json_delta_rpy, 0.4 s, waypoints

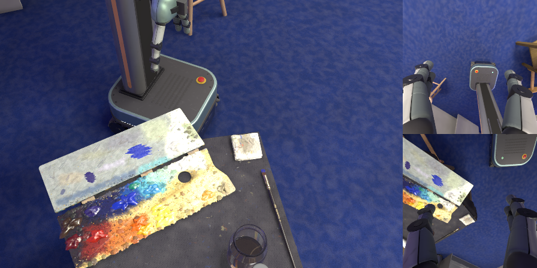R 314 -482 1010, 0 0 -100, 0 100 0, 126, tips 0 -75 146, 12 74 147, -12 74 147. L 545 237 1010, 0 0 -100, 0 -100 0, 126, tips 0 75 145, 12 -74 147, -12 -74 147. Camera 655 -1098 1621, -22 54 -81, 92 40 2

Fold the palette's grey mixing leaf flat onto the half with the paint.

{"right": {"position": {"x": 3.5, "y": 10.4, "z": -3.8}, "rotation": {"roll": -0.1, "pitch": -2.9, "yaw": -5.5}, "grip": 0.87, "thumb": {"thumb_x": 0.0, "thumb_y": 12.2, "thumb_z": 0.0}, "index": {"index_x": 0.0, "index_y": -12.2, "index_z": 0.0}, "middle": {"middle_x": 0.0, "middle_y": -12.2, "middle_z": 0.0}}}
